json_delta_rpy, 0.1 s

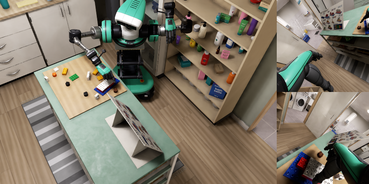R 646 -167 83, 14 14 -98, 67 71 20, 72, tips 15 -13 123, 15 106 124, 6 43 75, -10 40 67, -21 39 59. L 424 279 279, 1 0 -100, -100 0 -1, 96, tips 15 12 123, 21 -106 124, 4 -106 125, -13 -107 122, -28 -104 102. Base. Camera 1857 -52 1412, -63 6 -78, 7 100 1

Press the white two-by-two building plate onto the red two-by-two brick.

{"right": {"position": {"x": -4.7, "y": -10.0, "z": 0.0}, "grip": 0.62, "thumb": {"thumb_x": -0.1, "thumb_y": 6.1, "thumb_z": 0.9}, "index": {"index_x": 0.0, "index_y": -5.9, "index_z": 2.0}}}
